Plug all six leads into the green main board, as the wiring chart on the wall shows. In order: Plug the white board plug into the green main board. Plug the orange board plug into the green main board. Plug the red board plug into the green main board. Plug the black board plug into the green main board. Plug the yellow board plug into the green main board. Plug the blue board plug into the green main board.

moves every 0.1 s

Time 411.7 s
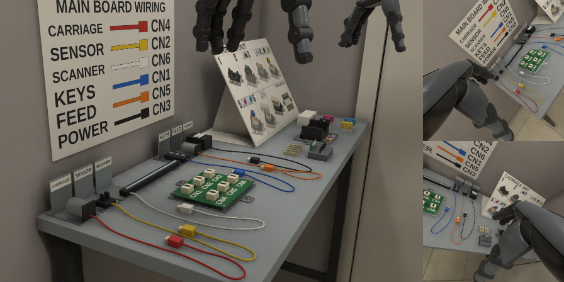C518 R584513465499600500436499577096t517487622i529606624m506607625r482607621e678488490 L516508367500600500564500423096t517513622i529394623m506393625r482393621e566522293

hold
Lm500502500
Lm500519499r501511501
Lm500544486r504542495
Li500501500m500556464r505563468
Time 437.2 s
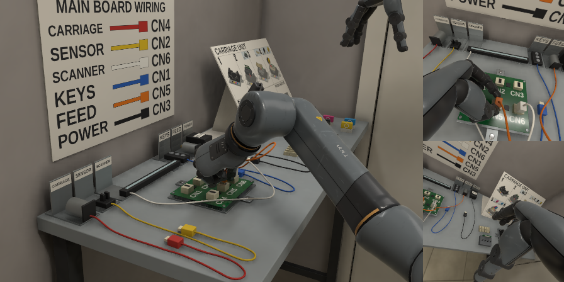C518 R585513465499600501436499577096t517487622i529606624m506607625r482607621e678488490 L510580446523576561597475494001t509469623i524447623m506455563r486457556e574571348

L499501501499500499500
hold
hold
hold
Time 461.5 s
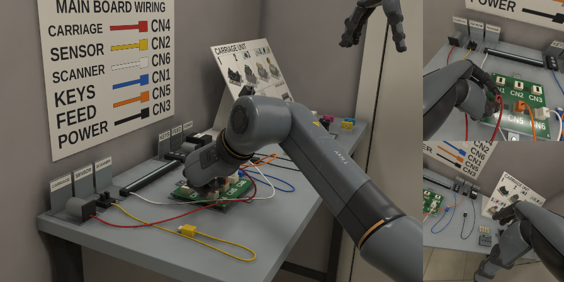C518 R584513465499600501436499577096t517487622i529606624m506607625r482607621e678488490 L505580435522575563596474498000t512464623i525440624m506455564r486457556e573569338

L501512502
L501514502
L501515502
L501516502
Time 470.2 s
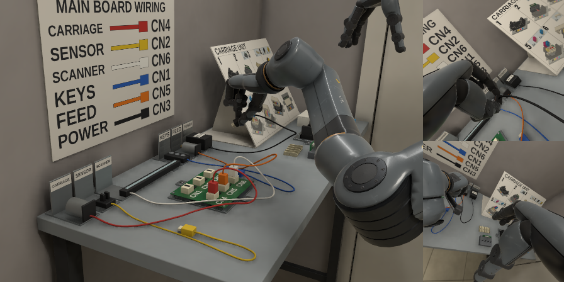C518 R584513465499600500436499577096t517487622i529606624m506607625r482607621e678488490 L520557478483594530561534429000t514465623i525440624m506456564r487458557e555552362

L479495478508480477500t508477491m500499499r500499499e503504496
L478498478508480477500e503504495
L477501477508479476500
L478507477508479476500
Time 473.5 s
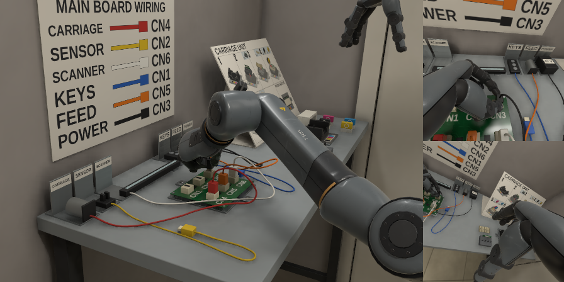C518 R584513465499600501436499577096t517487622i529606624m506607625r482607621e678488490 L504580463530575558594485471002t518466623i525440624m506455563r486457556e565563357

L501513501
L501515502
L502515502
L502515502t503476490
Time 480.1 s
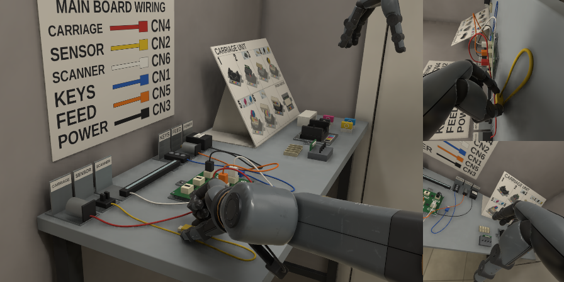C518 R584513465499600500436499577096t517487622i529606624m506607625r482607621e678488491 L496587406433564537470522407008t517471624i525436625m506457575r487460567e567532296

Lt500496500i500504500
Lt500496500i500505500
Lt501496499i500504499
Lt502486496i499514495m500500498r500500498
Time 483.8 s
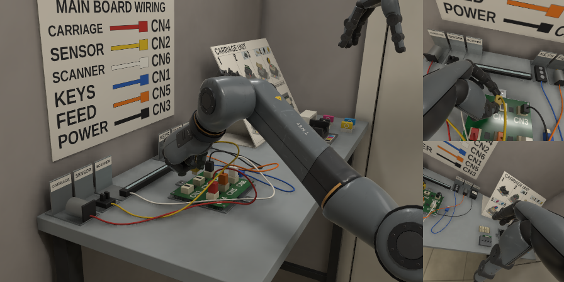C518 R584513465499600500436499577096t517487622i529606624m506607625r482607621e678488491 L496576450526576560596472493000t511465623i525441624m506456564r486457557e568566359

L503502504501498500500
L503502504501498499500
L503503504500498499500
L502503504
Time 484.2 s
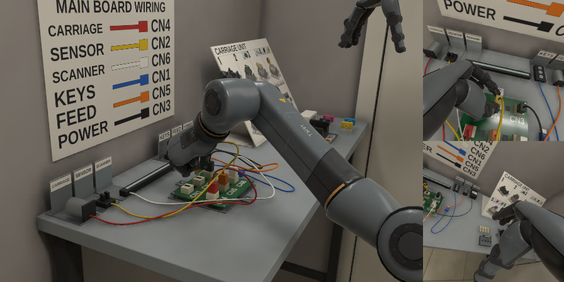C518 R584513465499600500436499577096t517487622i529606624m506607625r482607621e678488491 L498577452525575561596471496000t511465623i525441624m506456564r486457557e569566360

L502504504
L501505503
L500505501t510475490
L499505501
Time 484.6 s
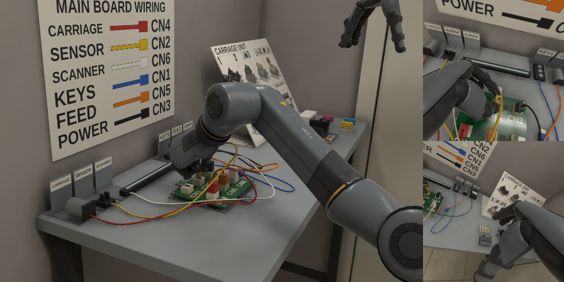C518 R584513465499600500436499577096t517487622i529606624m506607625r482607621e678488491 L498579453525575561596471496000t511465623i525441624m506456564r486457557e570567361

L499506501
L500506501
L501508500
L500511501
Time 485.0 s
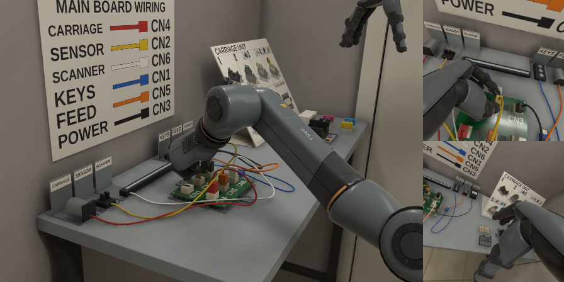C518 R584513465499600501436499577096t517487622i529606624m506607625r482607621e678488490 L498580453524575562596472496000t512465623i525441624m506456564r486457557e570567361

L500513501
L501515501
L501517502i498522490
L501518502t507474490i498522490
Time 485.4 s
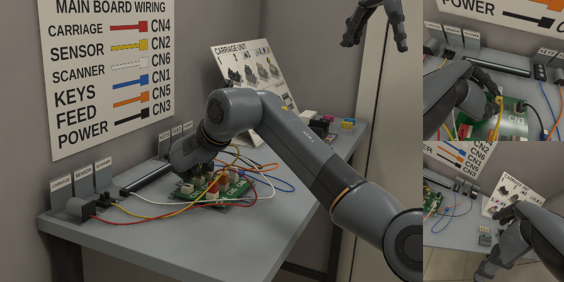C518 R585513465499600501436499577096t517487622i529606624m506607625r482607621e678488491 L498580453524575562596473496001t512468623i524444623m506456564r486457557e571567360

L498502501500500499500
L499502502499500499500
L499503503
hold
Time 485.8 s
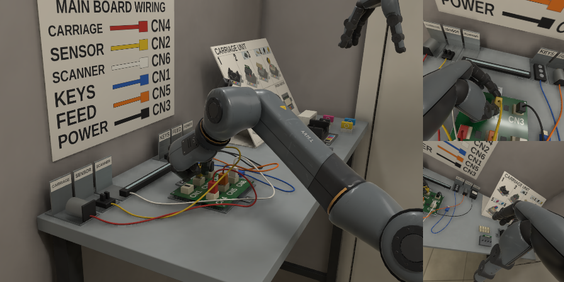C518 R584513465499600500436499577096t517487622i529606623m506607625r482607621e678488491 L498580453524575562596473496001t509468623i524445624m506456564r486457557e570567361

hold
hold
L500501501499500499500
L501499501
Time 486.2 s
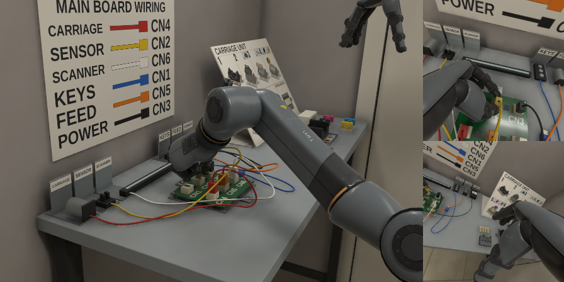C518 R584513465499600501436499577096t517487622i529606624m506607625r482607621e678488491 L498580453524575562596472496001t509467623i524445624m506456564r486457557e570567361

L500499501
hold
L500499500
Lt511474491i498521489
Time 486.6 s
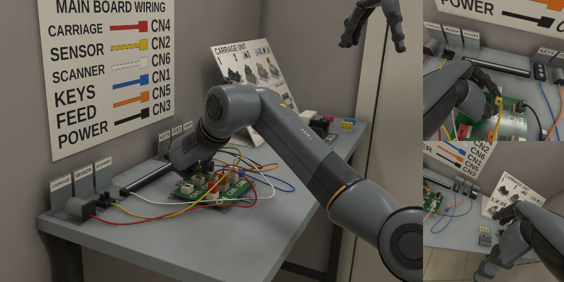C518 R584513465499600500436499577096t517487622i529606624m506607625r482607621e678488490 L498579453525575561596472496000t509467623i524444624m506456564r486457557e570567361

hold
hold
L499499499499499497500
L499499500498498494500
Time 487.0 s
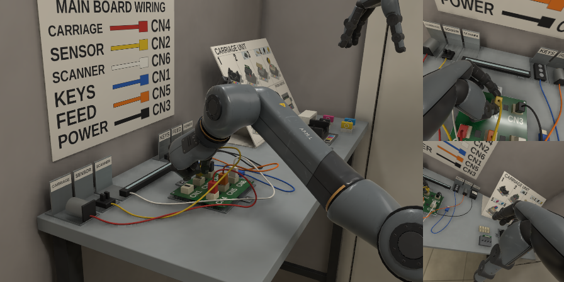C518 R584513465499600500436499577096t517487622i529606624m506607625r482607621e678488490 L498579453526575561595470497000t509467623i524444624m506456564r486457557e570566361

L499499500498497493500
L499500500498497494500
L500501500499498496500
L500503500
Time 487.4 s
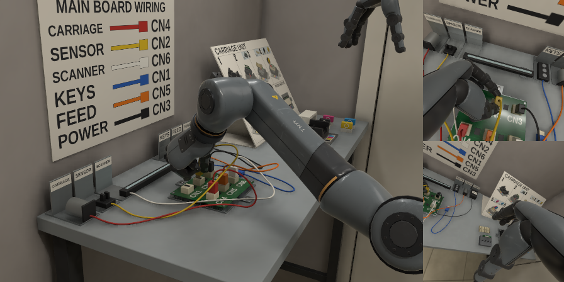C518 R584513465499600500436499577096t517487622i529606624m506607625r482607621e678488491 L498579453530574560593462501000t510467623i524444624m506456564r486457557e568565364

L500505500
L501505500
L501505500
hold
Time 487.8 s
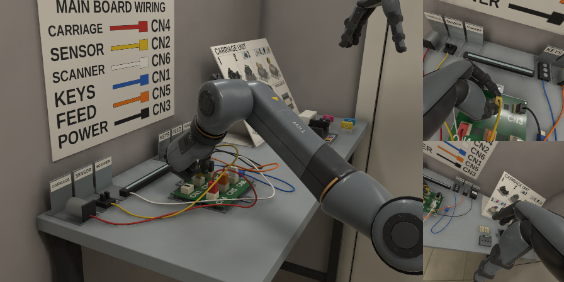C518 R584513465499600501436499577096t517487622i529606624m506607625r482607621e678488490 L498580453529574560593462501001t510467623i524444624m506456564r486457557e568565364

hold
L500505501t511471489i498525486
L501508501t511470488i498526485
L501510500
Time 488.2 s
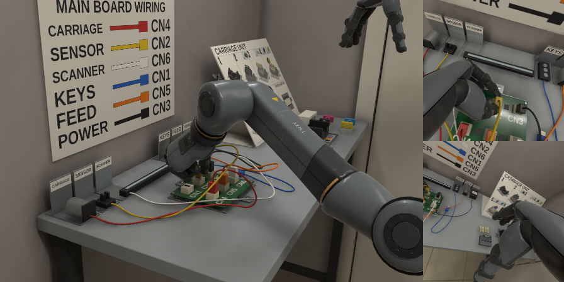C518 R584513465499600501436499577096t517487622i529606624m506607625r482607621e678488491 L498580453529574561593463501000t509467623i524445623m506456564r486457557e568565364

L501512500
L501513501
L501515502t512468487
L501516502
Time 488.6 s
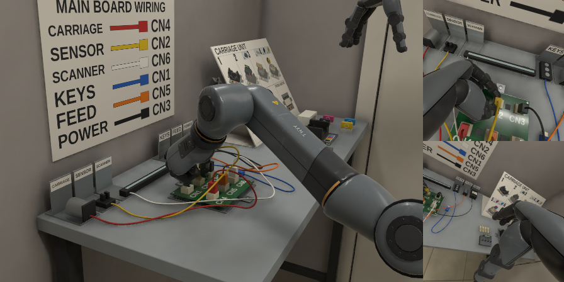C518 R584513465499600501436499577096t517487622i529606624m506607625r482607621e678488491 L497581452529574561593463501001t508468623i524447622m506456564r486457557e569565363

L502517502t511468487i498522488
L502519502
L503521502
L498502502500500500500
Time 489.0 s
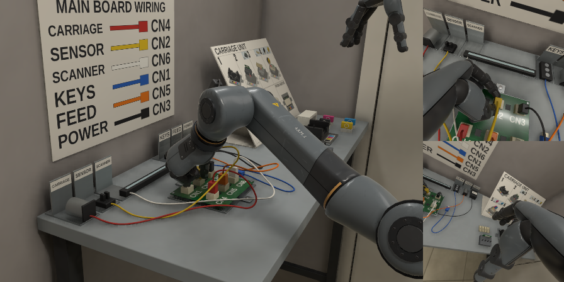C518 R585513465499600501436499577096t517487622i529606624m506607625r482607621e678488491 L497582452528573562593463501000t508468623i524447622m506456564r486457557e569566363

L498502501
hold
hold
hold
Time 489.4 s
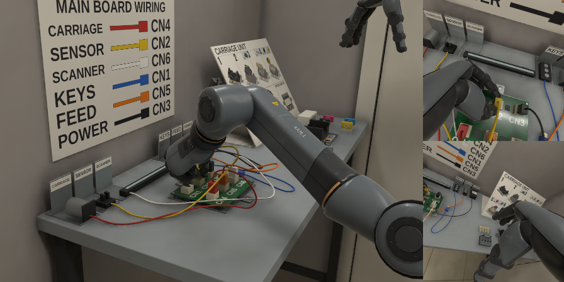C518 R584513465499600501436499577096t517487622i529606624m506607625r482607621e678488490 L497581453528573562593463501000t507468623i524448622m506456564r486457557e569566363

R498501500
Lt511474491i499517491
L499503500t504490498i499507497
L499501500t500501500i500499500
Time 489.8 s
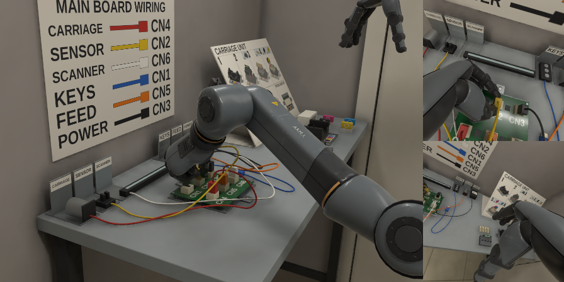C518 R584513465499600500436499577096t517487622i529606624m506607625r482607621e678488490 L497581453528573562593463501001t507469623i524447622m506456564r486457557e569566363

Lt500501500i500499500
Lt500501500i500498500
L502499501499504504500t500501500i500498500
R501500501 L503498502499508508500t502505500i501494501m500500501r500500501
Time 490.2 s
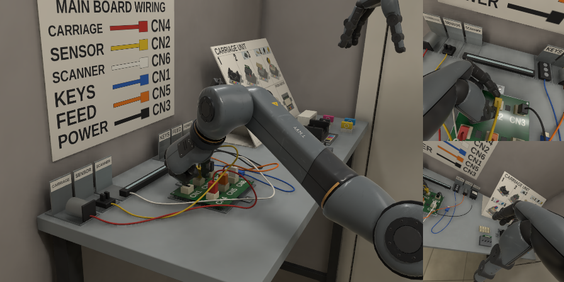C518 R584513465499600500436499577096t517487622i529606623m506607625r482607621e678488490 L497581453528575560594467498005t506472623i524444622m506456564r486457557e569566363

L503497501500510510500t506507500i501487502m500501505r500501505
L502496500500510510500t508505500i501488502m500500506r500503507
L502495500500510511500t507501500i501493501m500500506r500502507
L502497501500509510500m500500506r500501505
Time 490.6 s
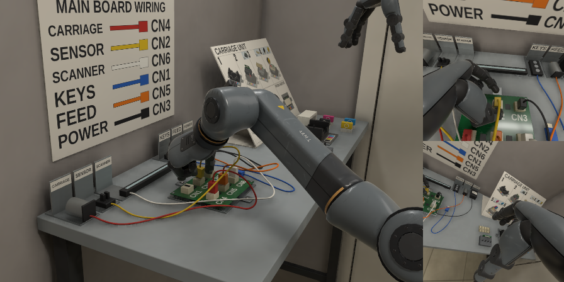C518 R584513465499600500436499577096t517487622i529606624m506607625r482607621e678488491 L498580453524579556597482483016t514477623i525433624m506456570r487459564e569566359

L502498501500506506500t503499500m500500505
R500500500 Lr500500502
hold
L500500500500500500500
Lt500499501
L501500499t500496501i500503501
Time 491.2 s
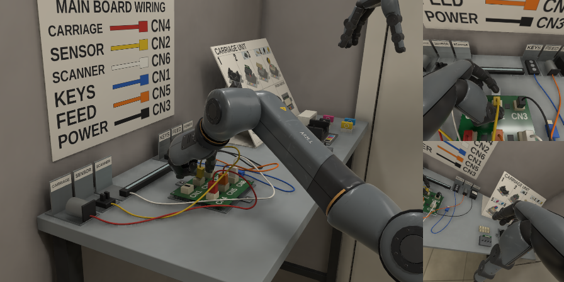C518 R584513465499600500436499577096t517487622i529606624m506607625r482607621e678488491 L498580453524580555597485480015t517476624i525433624m506456574r487459567e569567358

L502500498t500496500
Lt500494500i499504500
Lt500494500i499506500
Li499506500
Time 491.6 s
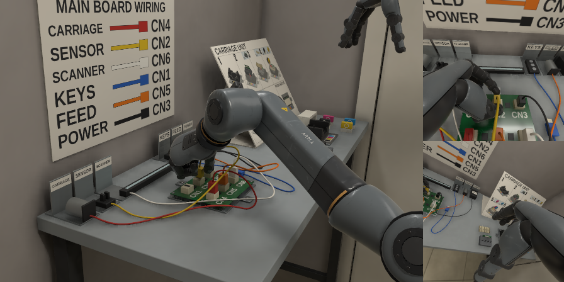C518 R584513465499600500436499577096t517487622i529606624m506607625r482607621e678488491 L499580453524580555597485480006t517470624i525438625m506456574r487459567e569567357

Lt500495500i499506500
Lt501495498i500505498
Lt502484494i499516493m500500498r500500498
Lt503473489i498526487m500500497r500500497
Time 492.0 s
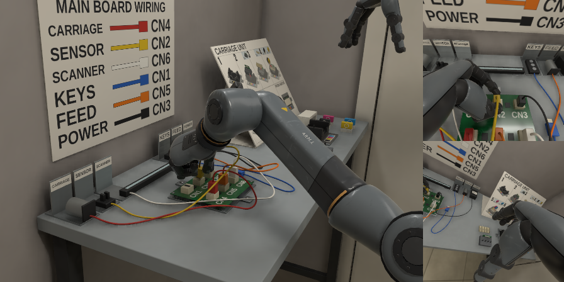C518 R584513465499600500436499577096t517487622i529606624m506607625r482607621e678488491 L499580453524580555597485480003t516468623i525441625m506456574r487459566e569567357

Lt504470487i498529485
Lm500500497r500500497
Lm500500497r500500497
L500501499m500500497
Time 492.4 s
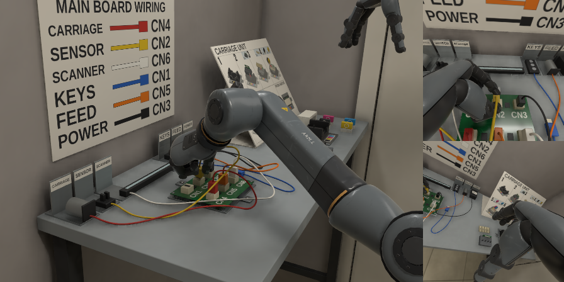C518 R584513465499600500436499577096t517487622i529606624m506607625r482607621e678488491 L499580453524580555597485480001t515466623i525441624m506456570r487459562e569567357

L500503499t507471488m500500497r500500497
L500504500
L499505500m500500497r500499497
hold
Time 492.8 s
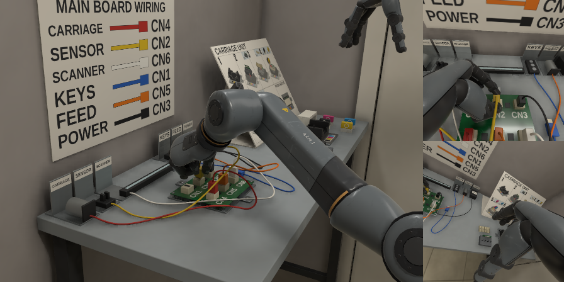C518 R584513465499600501436499577096t517487622i529606624m506607625r482607621e678488491 L499580453523580556597486480001t515467623i525441624m506456566r487459559e570567357

L500505500m500500497r500499498
hold
hold
L500505501498501500500
L500504501496501500500
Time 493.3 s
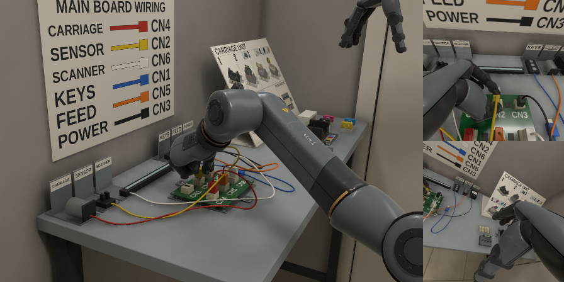C518 R584513465499600500436499577096t517487622i529606624m506607625r482607621e678488491 L499580453523580556597486480001t515467623i525441624m506456564r487458557e569567357

L499504502494501500500
L499505502494501500500
L500507502495501500500
L500509501
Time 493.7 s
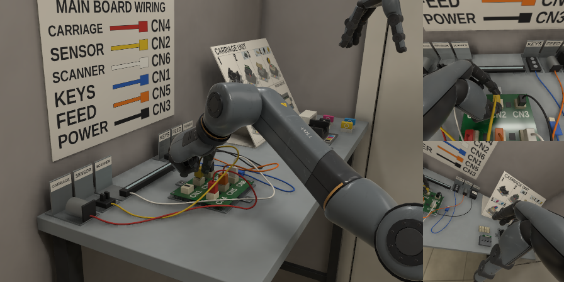C518 R584513465499600501436499577096t517487622i529606624m506607625r482607621e678488491 L499580453523584549597485480002t515467623i525441624m506456564r487458557e567565359

L500512501
L500514501499500499500
L500516501
L500518501
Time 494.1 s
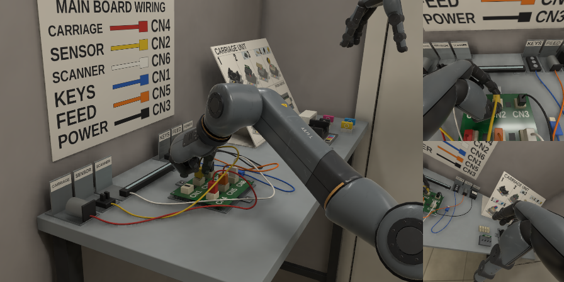C518 R585513465499600501436499577096t517487622i529606624m506607625r482607621e678488491 L499580453523584549597486480002t516467623i525442624m506456564r487458557e568565359

L500519501
L500519500
L501520500
L498502501500500500500
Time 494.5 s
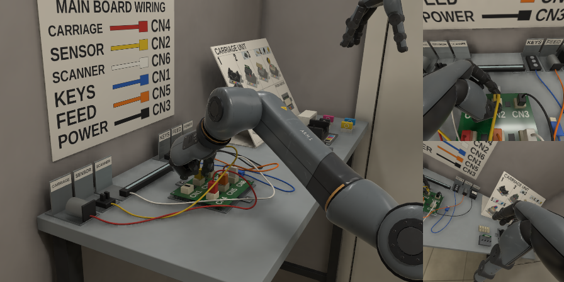C518 R585513465499600501436499577096t517487622i529606624m506607625r482607621e678488491 L499582454522584550597486480001t516467623i525442624m506456564r487458557e568565359

hold
hold
hold
hold
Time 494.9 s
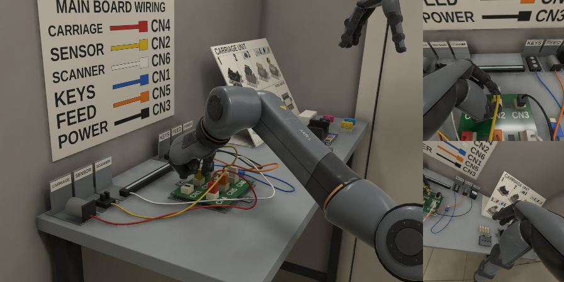C518 R584513465499600500436499577096t517487622i529606624m506607625r482607621e678488491 L498581454523584550597486480002t515467623i524442624m506456564r487458557e568566359

hold
L499501500
L499498500
hold
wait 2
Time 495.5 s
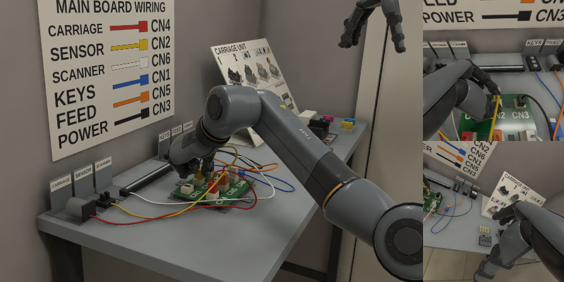C518 R584513465499600500436499577096t517487622i529606624m506607625r482607621e678488491 L498581454523584549597486480002t514467623i524443624m506456564r487458557e568565360

L499497499
L500495499
hold
hold
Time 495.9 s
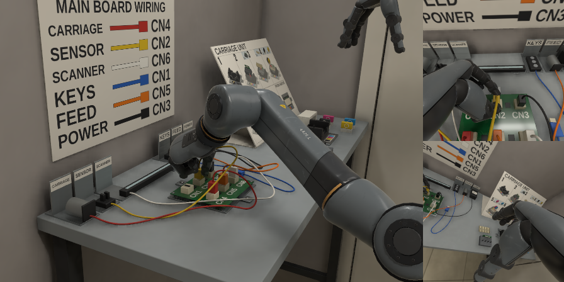C518 R584513465499600500436499577096t517487622i529606624m506607625r482607621e678488491 L498581454523584549597485480001t514467623i524443624m506456564r487458557e568565359

hold
L500494499
L500493499
hold
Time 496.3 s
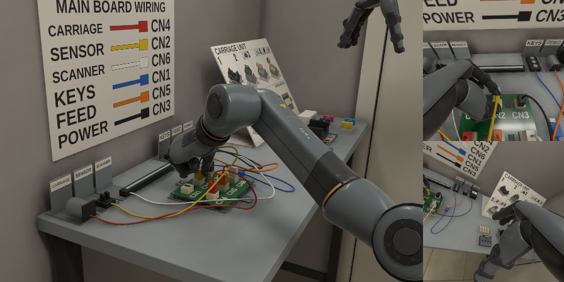C518 R583514466500600500436499577096t517487622i529606624m506607625r482607621e678488491 L498581454523584549597485480001t513467623i524442624m506456564r487458557e568565359

hold
Lt509470487m500499499r500499499
hold
Lt507477491i498521490
L501496499t502492498i499507497m500501500
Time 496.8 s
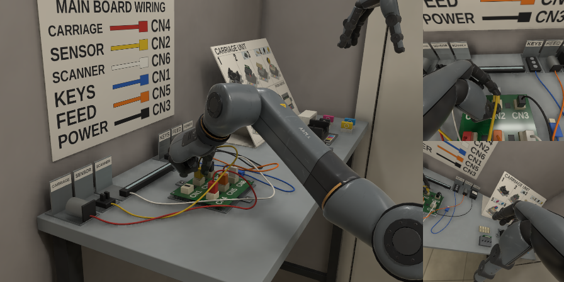C518 R584513465499600500436499577096t517487622i529606624m506607625r482607621e678488491 L498580454523584549597486480002t513467623i524442624m506455563r486457556e568565359

L501498499t500501500i500499500m500501501r500501501
Lt500501500i500499500
L501499499t500502500i500499500
L500496497t500502500i500499500
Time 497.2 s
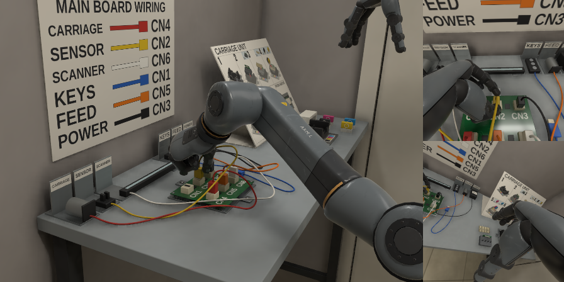C518 R584513465499600500436499577096t517487622i529606624m506607625r482607621e678488491 L498579454522584550597486480005t513469623i525440625m506456564r487458557e568565359

L499489495499501500500t501506500i500495500m500500502r500500501
L499477493499504504500t503508500i501490500m500500506r500501505
L501467493498508508500t503506500i501492500m500501507r500501505
L505463496497514515500m500500507r500501506
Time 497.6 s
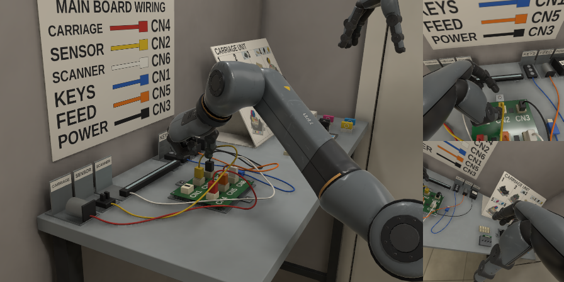C518 R584513465499600500436499577096t517487622i529606624m506607625r482607621e678488491 L498568451519586547596495472016t515477623i526431625m506457570r487459562e565564358

L510465500496519520500t501501500m500500505r500501505
L514471505495521522500t501500500
L517475510495522523500m500500502r500500502
L520482514496523523500
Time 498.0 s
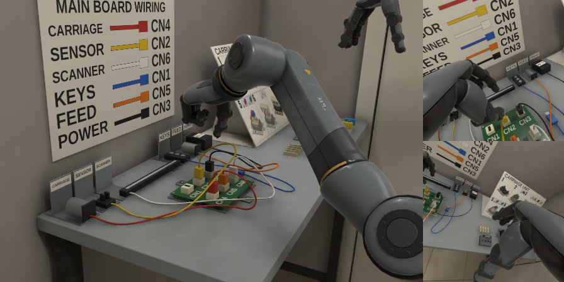C518 R584513465499600500436499577096t517487622i529606624m506607625r482607621e678488491 L504556453501593538579522443017t516477623i526431625m506456574r487460566e561561353

L521488516496522523500r500500501
L522494517496522524500
L522499518496522524500
L522503518496522523500
